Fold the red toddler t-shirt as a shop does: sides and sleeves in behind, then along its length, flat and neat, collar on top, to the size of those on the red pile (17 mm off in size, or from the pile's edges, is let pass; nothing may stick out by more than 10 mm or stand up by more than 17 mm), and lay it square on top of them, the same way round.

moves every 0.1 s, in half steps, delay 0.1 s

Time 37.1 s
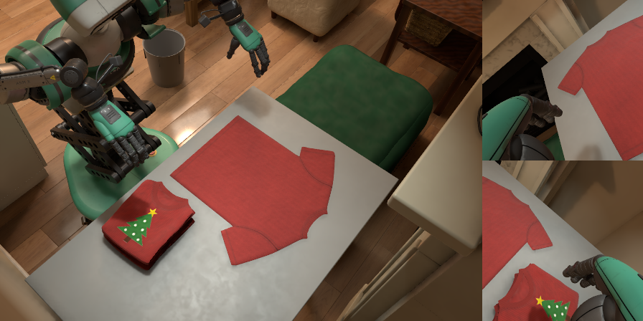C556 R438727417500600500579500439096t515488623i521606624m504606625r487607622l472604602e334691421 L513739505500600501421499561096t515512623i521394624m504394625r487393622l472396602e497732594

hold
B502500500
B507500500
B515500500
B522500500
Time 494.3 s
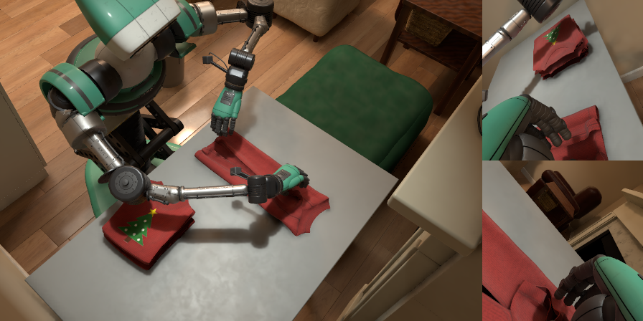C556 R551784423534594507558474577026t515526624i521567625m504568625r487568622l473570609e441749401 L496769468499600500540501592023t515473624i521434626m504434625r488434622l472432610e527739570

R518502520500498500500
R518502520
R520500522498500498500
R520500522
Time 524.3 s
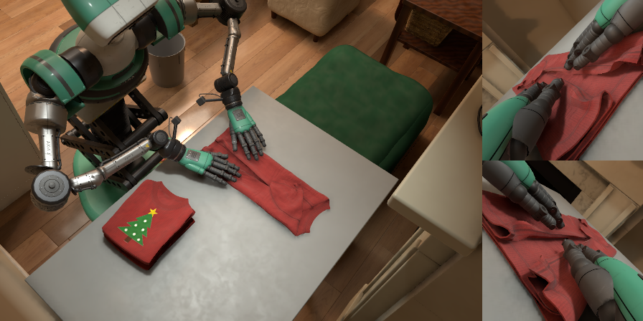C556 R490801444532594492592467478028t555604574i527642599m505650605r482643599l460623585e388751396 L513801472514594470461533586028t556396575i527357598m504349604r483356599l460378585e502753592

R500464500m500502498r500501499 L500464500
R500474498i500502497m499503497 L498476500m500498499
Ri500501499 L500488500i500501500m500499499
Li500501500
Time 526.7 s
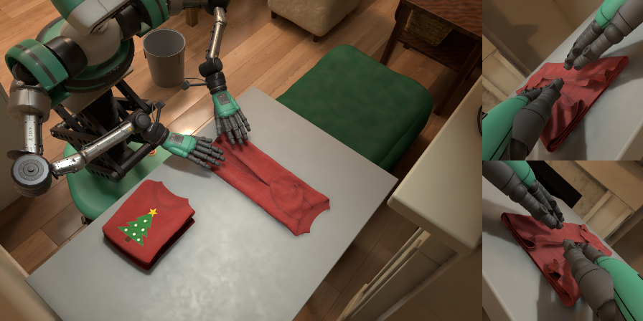C556 R476795454532595492592467478030t555604574i527643597m504654602r482644598l460623585e375749405 L499795482514594470461533586028t556396575i526360601m504347602r482355598l460378585e489750603

R476490525 L476492525
R476492525 L478492524
R482496520 L482496520
R489500513 L487500513
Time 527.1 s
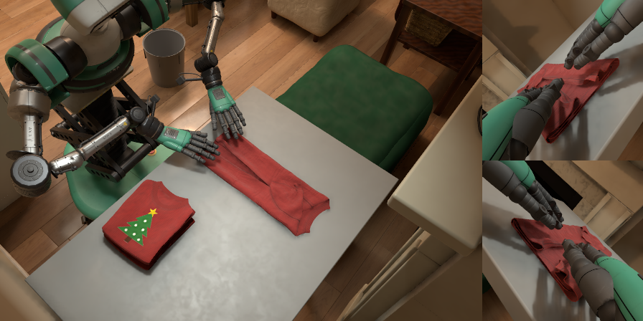C556 R472794458532594492592467478030t555604574i527643597m504654602r482644598l460623585e374749405 L495794487514594470461533586028t556396575i526360601m504347602r482355598l460378585e487747607

R495508509 L493508507
R498516502 L498516502
R498524500 L500524500
R498526500 L500526500
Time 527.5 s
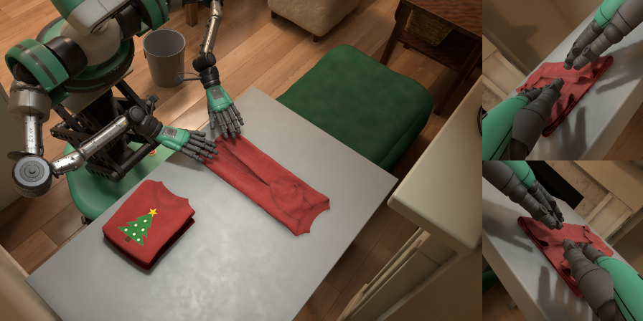C556 R471797459532594492592467478030t555604574i527643597m504654602r482644598l460623585e374751406 L494797488514594470461533586028t556396575i526360601m504347602r482355598l460378585e486748608

R500518500 L498518500
R500506500
hold
hold
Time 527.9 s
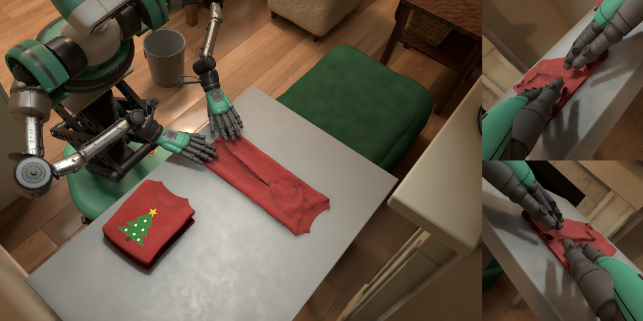C556 R471799459532595492592467478030t555604574i527643597m504654602r482644598l460623585e374752406 L494799488514594470461533586028t556396575i526360601m504347602r482355598l460378585e486749608

hold
R500504500 L500504500
R500508500 L500508500
R500510500 L500510500
R500508500 L500508500
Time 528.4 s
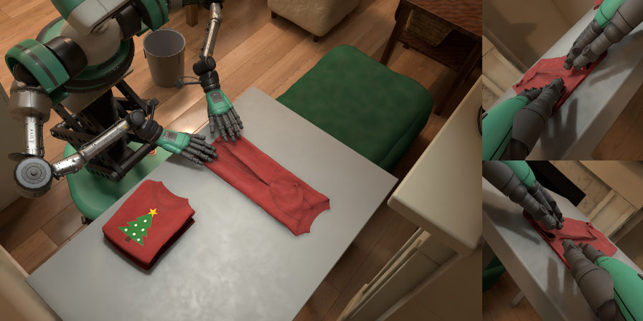C556 R471801459532595492592467478030t555604574i527643597m504654602r482644598l460623585e374753406 L494801488514594470461533586028t556396575i526360601m504347602r482355598l460378585e486749607

R500510500 L500508500
R500510500 L500510502
R500510500 L500510502
R500510500 L498510500
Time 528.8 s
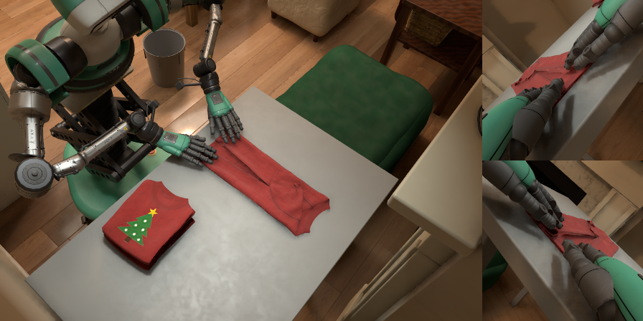C556 R471803459532595492592467478030t555604574i527643597m504654602r482645598l460623585e374754407 L494803488514594470461533586028t556396575i526359601m504347602r482355598l460378585e486750607

R500510500 L498510500
R500510500 L500510500
R498512500 L500510500i501497496
R498512500r501500500 L500510500i501500499
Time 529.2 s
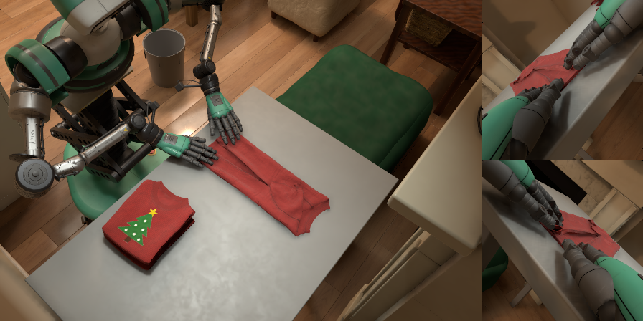C556 R471804459532594492592467478031t555604574i527644597m504655600r482645597l460623585e374755407 L494804488514594470461533586029t556396575i526358599m504347601r482355598l460378585e486751607

R500510500m500498502 L500508500i501500498
Ri500499501 Li501500498r501500500
Rm501497504r501498502 L500506500i501499497m500501501
Rm501496505 Li501499497
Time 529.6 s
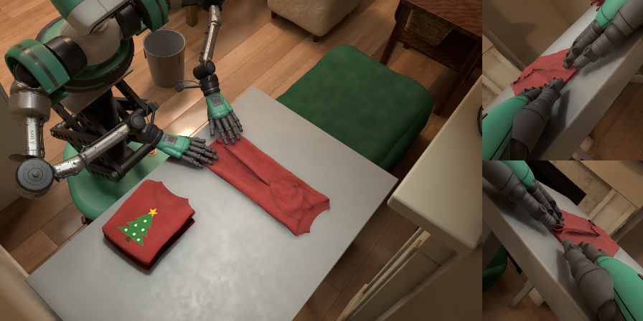C556 R471805459533594492591466478031t555604574i527645596m504655599r482646596l460623585e374756407 L494805488515594469461534585029t556396575i526357598m504346601r482355597l460378585e486751607

Ri500498502r501498503 Li502499496m500501502
R500502500 L500502500i502498494
R500492500m501495505r500497503 L500490500i502497493r500501500
R500478500i501498502m501495505 L500476500i501498495
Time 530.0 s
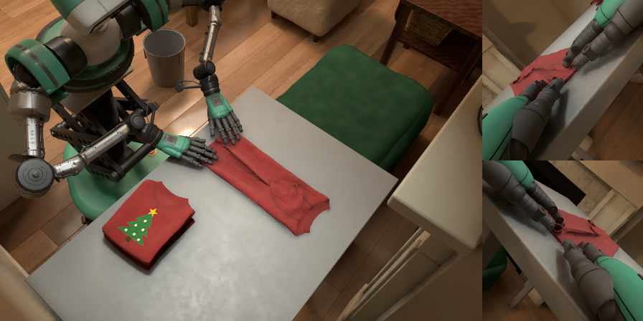C556 R471804459533594492591466478030t555604574i527643596m504654601r483645598l460623585e374755407 L494804488514594470461534586031t556396575i528355592m504346601r482355597l460378585e486751607

R500468500m500496505 L500466498i500498499m500502502
R500460500i500501500 L500460498i499499501m500501500
R500458500502502502500m500502498r500502499 L500460500500500502500i499503506m500499499
R500460498504504504500m500503497 L502460500502498504500i499504506
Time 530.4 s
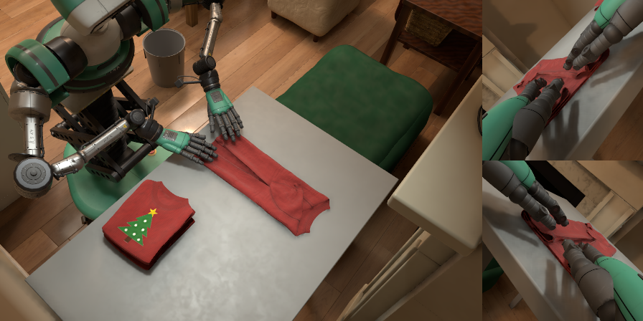C556 R471797459532595493592468477029t555604574i527644597m505651605r482644598l460623585e374753406 L494797488514594470460533586031t556396575i528353592m505347603r482356597l460378585e486748608

R502460498507506505500i500501499m500503497r500501499e510474495 L502460498505494510500
R504460498511508507500i500501498r500501499 L504458496505492512500
R508456497513510509500m500501499r500502497 L505458493505490513500
R510458495513512511500m500502498r500502498 L507460491506490515500
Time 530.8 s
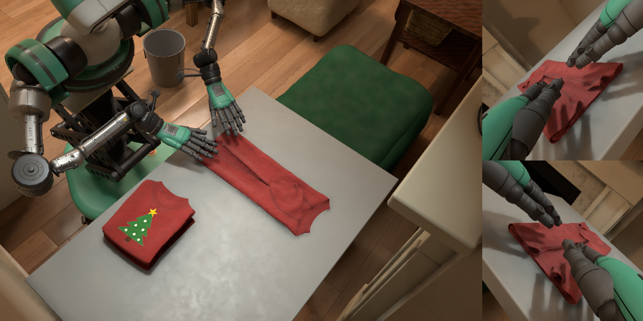C556 R472788459526597499592475469030t555604574i527643598m505654602r483645598l460623585e376748405 L495788487507597475453525584030t556396575i527357597m505346602r482356597l460378585e488746606

R512458495513512511500i500501498r500502498 L509460489508490515500
R513460495513512509500i500501498 L509462487508490515500
R513464493513510509500i500502497 L511462487506490515500
R515466494513510509500i500502497 L510464485506492515500
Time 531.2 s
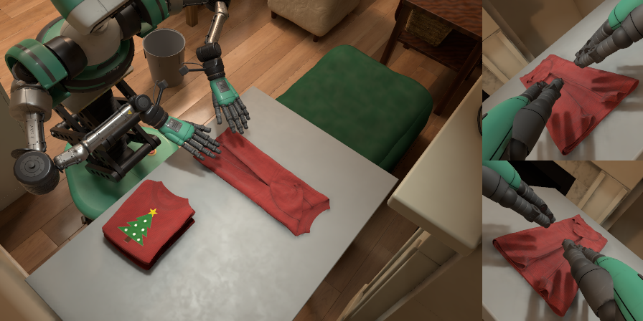C556 R474781458520598505590483461029t555604574i526641600m505654601r483646597l460623585e380745405 L496781485499598479445517582030t556396575i527357597m505346602r482356597l460378585e492747600

R517470492511510509500 L512468485505492513500
R517474492511510507500 L512472485505492512500
R515478492511510507500e516484502 L512476485505492512500
R513478493509508507500 L512480485505492512500
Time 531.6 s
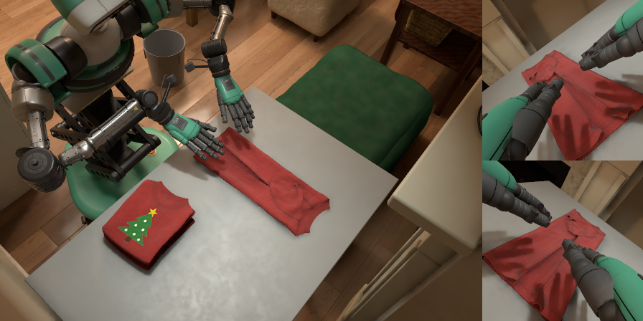C556 R477776457515598512588492453029t555604574i526641600m505654601r483646597l460623585e384742406 L499776482491598483440508579030t556396575i527357597m505346602r482356597l460378585e495748594

R513480493509508507500 L510482485505494510500
R513486495509506505500 L509484487505494508500
R510492497 L507490491503496506500
hold
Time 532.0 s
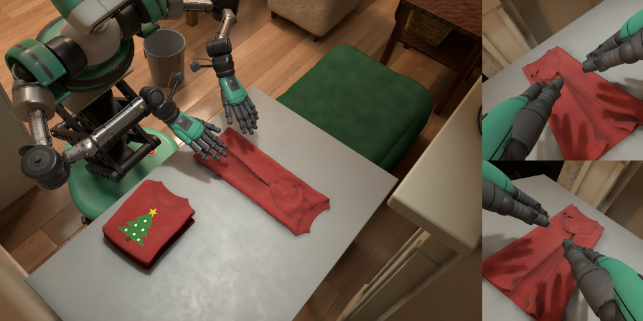C556 R480773456512598516586498449029t555604574i526641600m505654601r483646597l460623585e387740407 L500773480486598486436502577030t556396575i527357597m505346602r482356597l460378585e497748588

R500498500500500500500
L498498502
hold
hold
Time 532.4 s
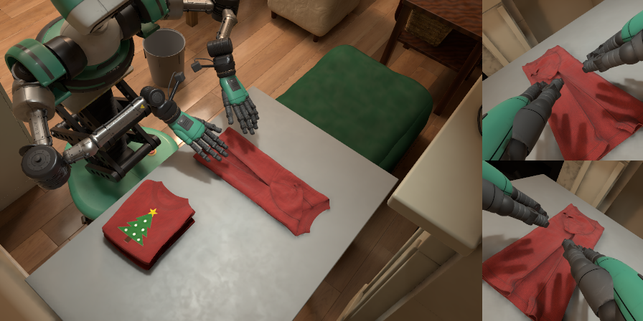C556 R480773456512598517586498449029t555604574i526641600m505654601r483646597l460623585e387740407 L500773480485598486436502577030t556396575i527357597m505346602r482356597l460378585e497748588

Lt510508504i499505505m500503502r500500501
Lt522533520i497511512m500513511r501505506l501501502
Lt514562538i495526522m500529519r502513512l503504505
Lt480585544i495528520m499531517r504527520l507511512
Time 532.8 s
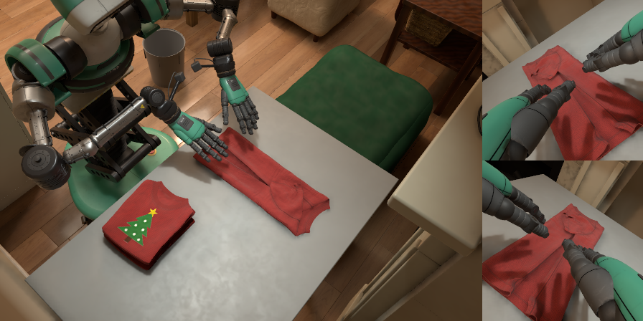C556 R480773456512598517586498449029t555604574i526641600m505654601r483646597l460623585e387740407 L500773480485598486436502577046t576425594i524368609m505361614r483361603l461379587e497748588

Lt441586530i497520513m499528511r504527517l509513512
Lt450556512i499514507m500518505r503522511l508514511
Lt467529498m500512502r501513505l505508506
Ll502504503
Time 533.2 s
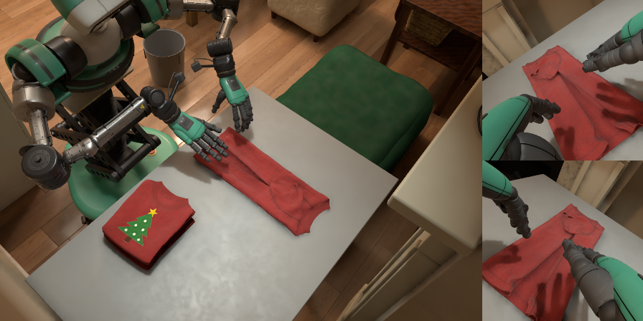C556 R480773456512598516586498449029t555604574i526641600m505654601r483646597l460623585e387740407 L500773480485598486436502577096t520510624i521393624m504392625r487392621l471394601e497748588

Rt501500500i500500499 Lt493504498
Rt511493504i499495504m500499500 Lt497502500
Rt523468520i497485513m499488510r501495505l501499501
Rt513438538i496480515m499472519r503482515l504494507
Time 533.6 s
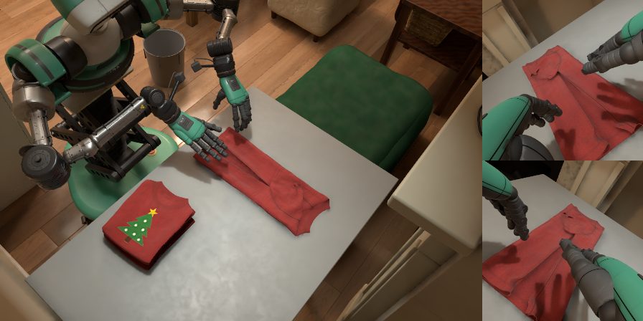C556 R480773456512598516586498449032t567595580i525632609m505651606r483644599l460623586e387740407 L500773480485598486436502577096t516513623i521394624m504393625r487393622l472395602e497748588

Rt479415544i496474515m499459519r504476518l508488512
Rt442414529i498482509m500469512r503471516l509486513
Rt450444512m500482505r502481509l507491508
Rt467472499m500492501r501487505
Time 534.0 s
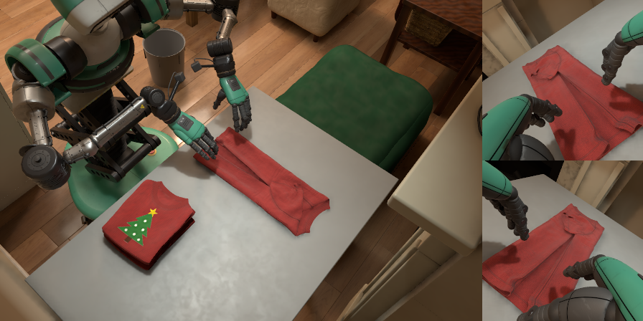C556 R480773456512598516586498449094t528498626i521604625m504610625r487613620l470609599e387740407 L500773480485598486436502577096t516513623i521394624m504393625r487393622l472395602e497748588

Rt491489497m500496500l502495503
Rt494496499
hold
hold
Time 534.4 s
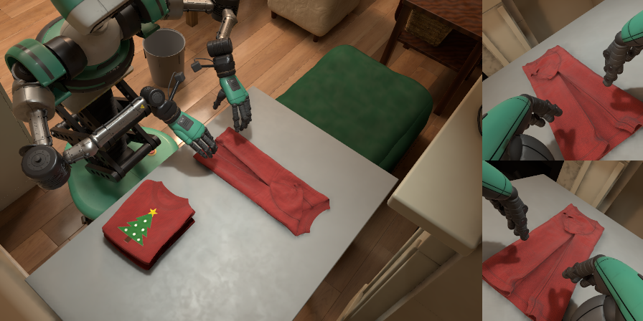C556 R480773456512598516586498449096t516488623i521603625m504606625r487607622l473601604e387740407 L500773480485598486436502577096t516513623i521394624m504393625r487393622l472395602e497748588

Rt499500500
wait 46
R500502500t500505501i500499500m500499500r500499500l499498501 L502502500498500498500t499495501i500504501m500502500r500501500l500501501
R502504498498502498500t500511501i500494500m500493500r500493500l500493503 L502506498t499488501i500511501m500507500r500507500l500505503
R502506496t500516501i500490500m500488500r500488500l500489504 L502508498498500498500t500484501i500515501m500513500r500512500l500509505
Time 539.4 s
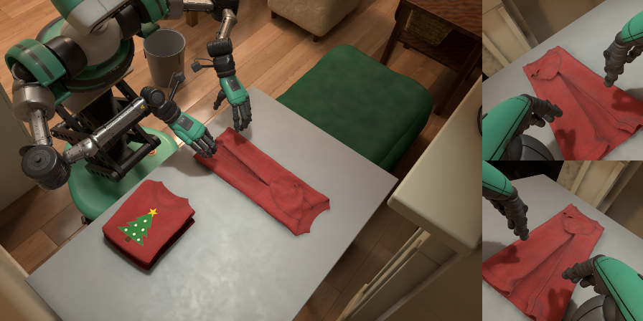C556 R480773455513598516586497449094t516493624i521600626m504604625r487605622l473596606e387740407 L501773479486598485436503577094t515507624i521399625m504396625r487396622l472397603e497748589

R502508498498502496500t499513500i500491499m500488500r500489500l500488503 L502508498498500498500t500486500i500512500m500513500r500511500l500509505
R502508496t499512500i500490499m500488500r500489500l499488501 L504508500498498496500t500487500i500512500m500513500r500511500l501510504
R502508496498500496500t500513500i500488500m500488500r500489500l499493499 L504508500498498496500t500487500i500512500m500512500r500511500l501511503
R502510496498500496500t500514500i500487500m500488500r500489500 L504508500498500496500t500487500i500512500m500512500r500511500l500513501
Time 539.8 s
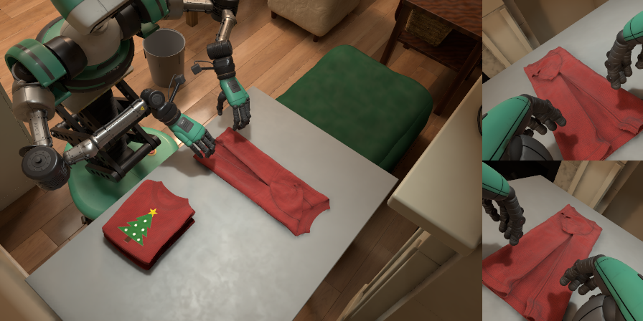C556 R481775454515598514585495448062t515510624i521586625m504588625r487589622l473579610e386741407 L501775479488598483436505576059t515489624i521417625m504413625r487411622l473413610e496749590

R502510496496502496500t500512500i500487500m500488500r500489500l500494499 L504508500498500496500t500488500i500512500m500512500r500511500
R502510496t500510500i500488500m500488500r500488500 L502510498498500496500t500490500i500512500m500512500r500512500l499505498
R502510496498502496500t500508500i500489500m500488500r500488500l500495500 L502512498496498496500t500492500i500505500m500512500r500512500l500506499
R502512498498500496500t500502500i500496500m500495500r500489500l500495500 L502512498496498496500t500499500i500505500m500505500r500511500
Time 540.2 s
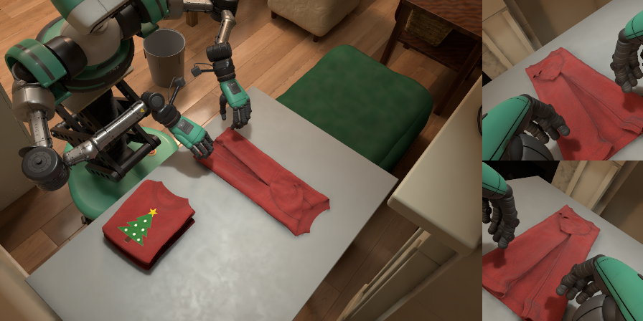C556 R481777454517598512585492448032t515524624i521570625m504573625r487574622l473573609e385743407 L502777478491598481436509576032t515476624i521430625m504428625r487426622l472423609e496750590

R502512498496500496500t500503500i500497500m500495500r500494500 L502512500498500496500t500498500m500505500r500506500l500505500
R502512498496502496500t500503500i500498500m500499500r500496500 L502512500498500496500m500501500r500503500l500505500
R502514498498502496500t501513497i500493499m500496499 L502512500496498496500t501486497i500507498m500504499
R500514498498502496500t500503500i500499500m500499500 L502512500496498496500t500500499i500501500m500501500e499498506
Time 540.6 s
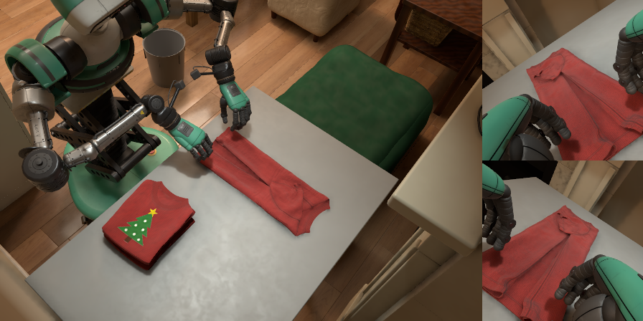C556 R482780453520598510584488447023t515529624i521566625m504568625r487567622l472569609e385744407 L503780478493597479435512575023t515472624i521434625m504433625r487432622l472430609e495751592

R500512498t500498500m500498500 L502512500t501492498i500505499m500503499
R500512498 L502512500500500498500t499505502i500497501m500500501
R502510500 L502512498
R500512500e498498500 L500512498
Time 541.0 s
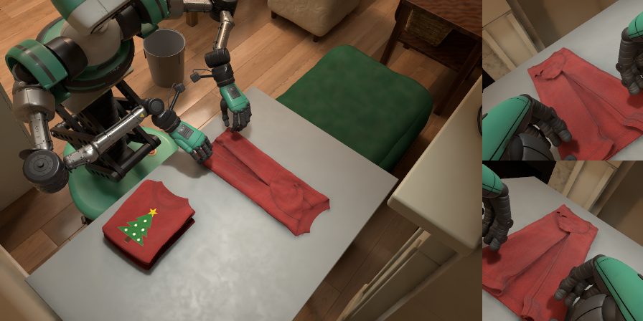C556 R482782453521597509584487447024t515528624i521566625m504567625r487567622l472569609e385746407 L503782478495597478435514575022t515471624i521435625m504434625r487432622l473430609e495751592

R500512500 L500512500t500502500
R500510498 L500510500
R500510500 L502512500
R500508500 L502510500
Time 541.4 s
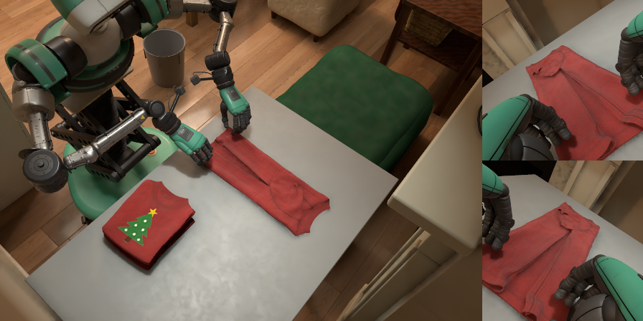C556 R482785452521597509584487447024t515527624i521566625m504567625r487567622l472569609e385746407 L503785478495597478435514575024t515473624i521434625m504434626r487432622l473430609e494751592

R500508500 L500508500
R500508500500500498500 L498508500
R500508500 L498508500
R500506500
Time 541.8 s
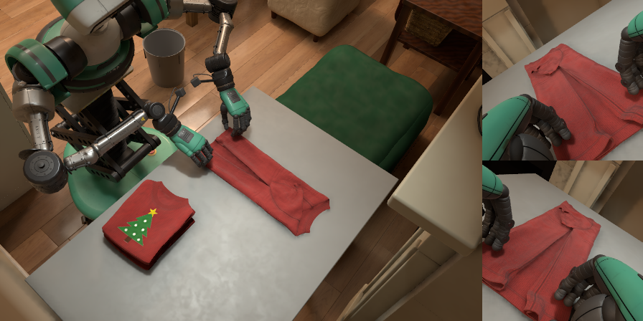C556 R482787452522597509584486447024t515527624i521566625m504567625r487567622l472569609e384747407 L503787478495597478435514575025t515473624i521434625m504434626r487432622l473430609e494752593

hold
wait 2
R500500500 L500500500
R500502500 L500504500
R500506502 L500506498
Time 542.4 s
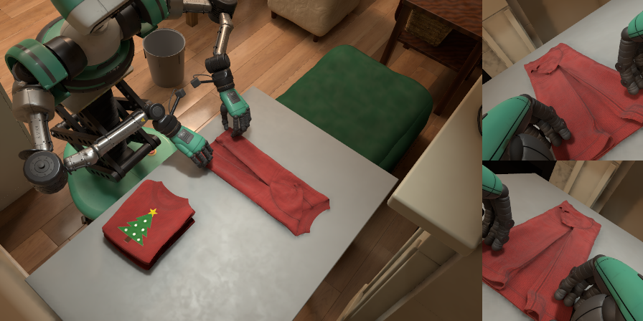C556 R482787452522597509584486447024t515527624i521566625m504567625r487567622l472569609e384747407 L503787478495597478435514575025t515473624i521434625m504434626r487432622l473430609e494752593

R502508502 L500506498
R502508500 L500506498
R502506500 L498506498
R500506502 L498506498
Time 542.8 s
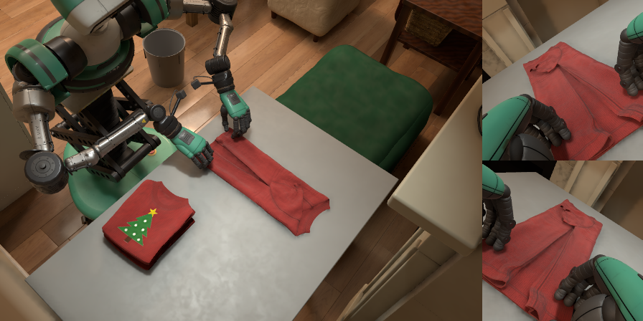C556 R483789452522597509584486447024t515527624i521566625m504566625r487567622l472569609e384748407 L504789477495597478435514575025t515473624i521434625m504434626r487432622l473430609e494753592

R500506502 L498506498
R500508500t500499501 L500506500
R502506500 L500506500
Rt500498501
